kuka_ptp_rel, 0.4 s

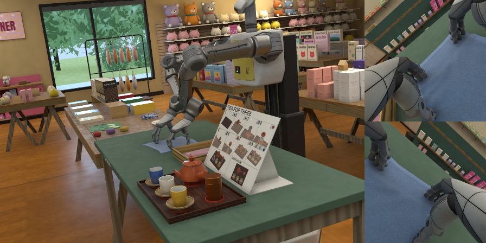R joints 64 61 -116 117 0 -53 115, 540 -231 17, 2 -1 -100, 100 10 2, 96, tips 9 -5 134, 25 108 135, 6 107 136, -11 108 131. L joints 92 11 -116 95 -138 61 -55, 518 -60 17, 1 0 -100, -100 10 -1, 78, tips 11 -4 134, 25 -98 135, 7 -98 135, -11 -99 131. Torso joints 791. Base. Camera 1191 1855 593, -34 -92 -21, -92 37 -11

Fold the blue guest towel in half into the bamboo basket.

R: PTP_REL {A1 0.10, A2 0.18, A3 0.02, A4 0.12, A5 0.07, A6 0.06, A7 -0.10}
R: GRIP(79.4)
R: SET_thumb({thumb_x 0.5, thumb_y 3.7, thumb_z -0.7})
R: SET_index({index_x -0.1, index_y -7.3, index_z 0.0})
R: SET_middle({middle_x -0.2, middle_y -6.5, middle_z -1.1})
R: SET_ring({ring_x 0.0, ring_y -6.5, ring_z 0.0})
L: PTP_REL {A1 -0.05, A2 0.02, A3 -0.04, A4 0.09, A5 -0.12, A6 0.06, A7 0.11}
L: GRIP(60.3)
L: SET_thumb({thumb_x 1.1, thumb_y -7.4, thumb_z -0.1})
L: SET_index({index_x -0.1, index_y 4.4, index_z 0.1})
L: SET_middle({middle_x 0.0, middle_y 4.2, middle_z -0.3})
L: SET_ring({ring_x 0.0, ring_y 6.5, ring_z 0.0})
